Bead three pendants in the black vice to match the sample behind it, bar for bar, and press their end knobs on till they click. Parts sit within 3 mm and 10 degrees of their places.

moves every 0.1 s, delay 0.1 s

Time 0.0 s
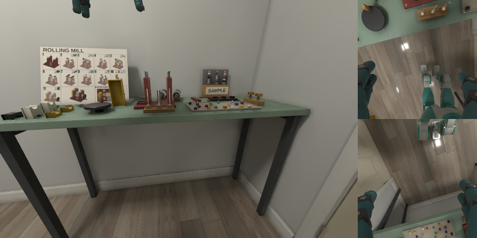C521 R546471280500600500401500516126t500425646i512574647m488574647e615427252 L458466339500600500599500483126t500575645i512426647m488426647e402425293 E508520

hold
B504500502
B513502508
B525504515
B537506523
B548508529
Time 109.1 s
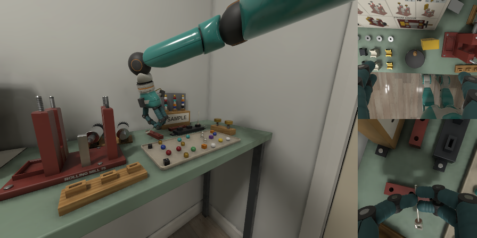C510 R477528369513594532585506448000t500491629i512506630m488506630e541452337 L394466281500600501583500555126t500575645i512426647m488426647e385425209 E466510

R505487500511490501500
R505488500511490501500
R505489500511490502500
R506490500511490502500
R508490500511489502500
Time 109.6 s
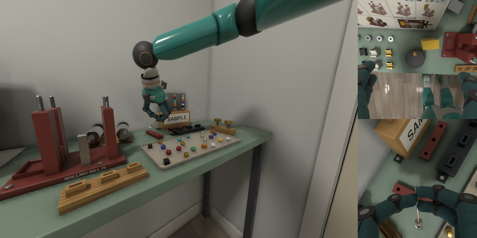C510 R480520369500584555594519471000t500491629i512506630m488506630e550447336 L394465281500600501583500555126t500575645i512426647m488426647e385425209 E466510

R508491501511489502500
R508492501511490502500
R508493501511490501500
R508494502511490501500
R509495503511490502500
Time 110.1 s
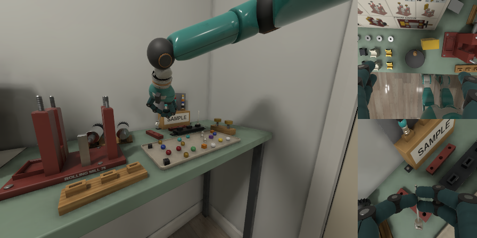C510 R484516370486570570597525494000t500491629i512506630m488506630e561447335 L394465281500600501583500555126t500575645i512426647m488426647e385425209 E466510

R510495503511490502500i500499500m500498499
R510496502511489502500
R509496502511489502500
R510497503511490502500
R510497504511490501500
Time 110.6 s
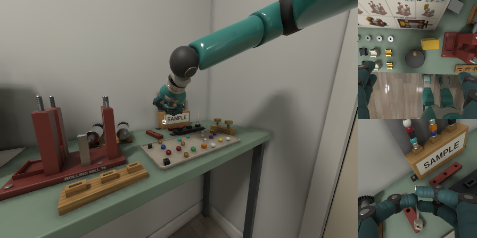C510 R488514372470556578595527517000t500491629i512506631m488506630e574449332 L394465281500600501583500555126t500575645i512426647m488426647e385425209 E466510

R510498504511490501500
R510498504512490502500
R510499504511489502500
R509499504511489502500
R509499504512489502500
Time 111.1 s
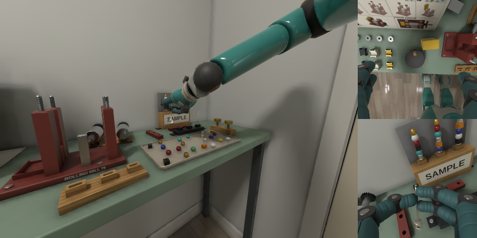C510 R493512374453538580588524540000t500491629i512506631m488506630e586453328 L394465281500600501583500555126t500575645i512426647m488426647e385425209 E466510

R509500505512490502500
R508501505511490502500
R508501505511489502500
R508501505511489502500
R507502504512489502500
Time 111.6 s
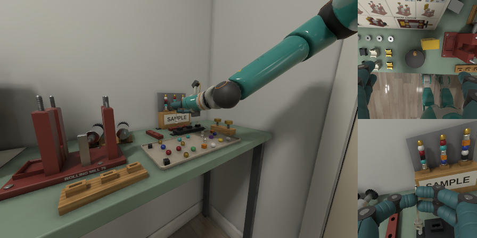C510 R498513376437519575577516561000t500491629i512506631m488506630e594456324 L394465281500600501583500555126t500575645i512426647m488426647e385425209 E466510

R506502504512489502500
R505502505511490502500
R505503505511490501500
R504504505510491501500e497503503
R504505505508492501500
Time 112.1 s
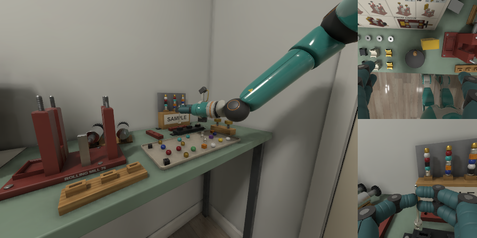C510 R500514379422502563563503578000t500491629i512506631m488506630e595459323 L394465281500600501583500555126t500575645i512426647m488426647e385425209 E466510

R502502504
hold
hold
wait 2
R500500500
R499502499501500500500
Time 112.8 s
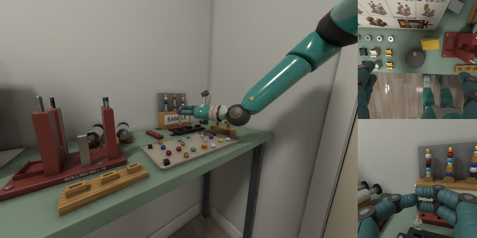C510 R501515380421500561561501579000t500491629i512506631m488506630e595460324 L394466281500600501583500555126t500575645i512426647m488426647e385425209 E466510

R499504498
R499506498501500500500
R499506499t500501500
R500505500
R500503500
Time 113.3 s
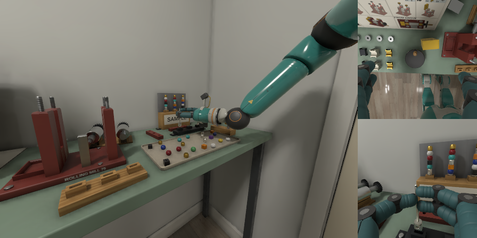C510 R501518379421500561561500579000t500491630i512506631m488506630e593461325 L394466281500600501583500555126t500575645i512426647m488426647e385425209 E466510

R500503500
R500503500
R500504500
R500504500
R500504500
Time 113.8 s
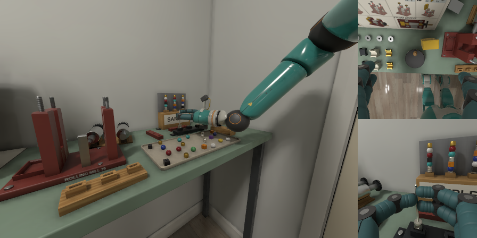C510 R500519379421499561561500579000t500491630i512506631m488506630e592462326 L394466281500600501583500555126t500575645i512426647m488426647e385425209 E466510

R500504500
R500504500
R500504500
hold
hold
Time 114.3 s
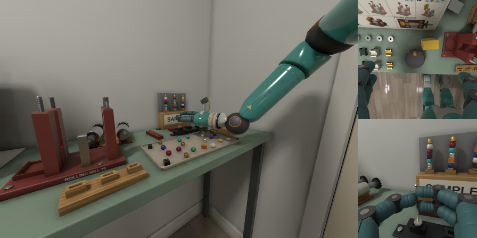C510 R500521379421500561561500579000t500491630i512506631m488506630e592463327 L394466281500600501583500555126t500575645i512426647m488426647e385425209 E466510

hold
Rm500499500
Rt500499500i500501500m500501500
Rt500498500i500502500m500502500
Rt500496500i500504500m500504500
Rt500493500i500508500m500508500
Rt500495500
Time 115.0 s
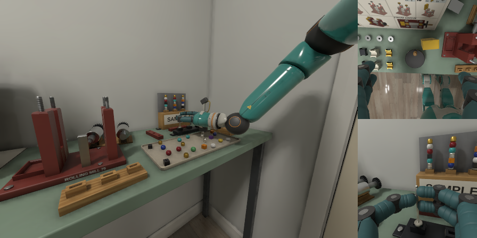C510 R500521379421500561561500579003t500489630i512509631m488509630e592463327 L394466281500600501583500555126t500575645i512426647m488426647e385425209 E466510

hold
hold
hold
hold
hold
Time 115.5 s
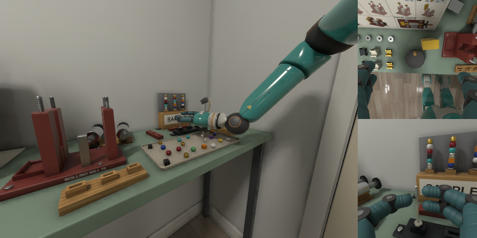C510 R500521379421499561561500579013t500484630i512515631m488515630e592463327 L394466281500600501583500555126t500575645i512426647m488426647e385425209 E466510

hold
R501500499
R503500497
R506499495
R509497494
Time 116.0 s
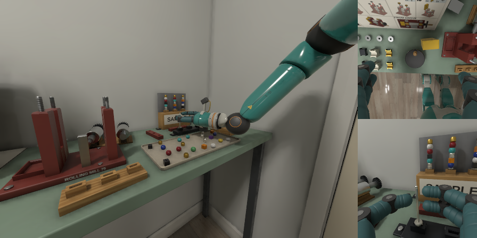C510 R501521378421499561561500579013t500484630i512515631m488515630e593463326 L394466281500600501583500555126t500575645i512426647m488426647e385425209 E466510

R509491494
R507484494
R505477496
R502473498
R501475499
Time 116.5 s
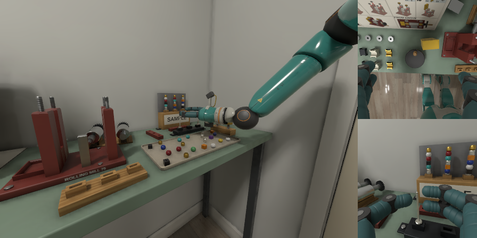C510 R505513375421500561561500579013t500484630i512515631m488515630e600457320 L394466281500600501583500555126t500575645i512426647m488426647e385425209 E466510

R500480499
R500488500
hold
hold
hold
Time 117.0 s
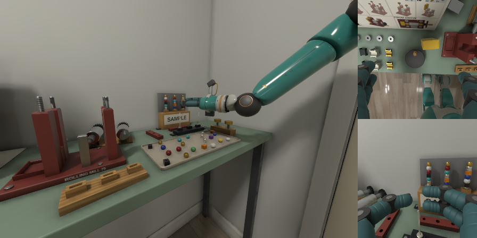C510 R505506375421500561561500579013t500484630i512515631m488515630e602455317 L394466281500600501583500555126t500575645i512426647m488426647e385425209 E466510

R500500500 B504497500
B512489500
B521481500
B526477500
B525477500
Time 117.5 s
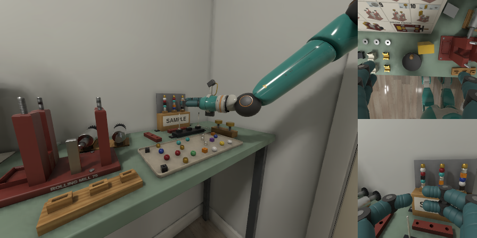C509 R506506385421500561561500579013t500484630i512515631m488515630e603455325 L396466290500600500583500556126t500575645i512426647m488426647e386425215 E466510

B519483501
B509492501
hold
hold
hold
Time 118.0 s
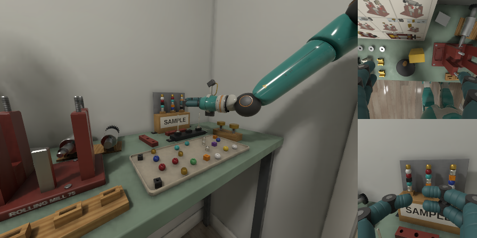C511 R506507375421499561561500579013t500484630i512515631m488515630e603457317 L394467280500600501583500555126t500575645i512426647m488426647e385426209 E466510

hold
hold
hold
hold
hold
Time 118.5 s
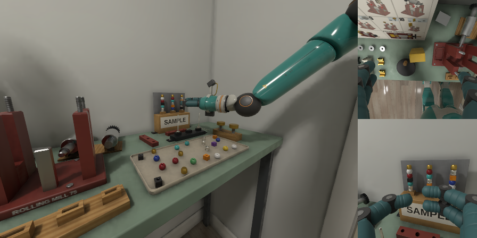C511 R506507376421499561561500579013t500484630i512515631m488515630e603457318 L395467282500600501583500555126t500575645i512426647m488426647e385426210 E466510

R501500503498500500500
R503499506494500501500
R506498510489501502500
R509498513484502502500
R513497516480504503500
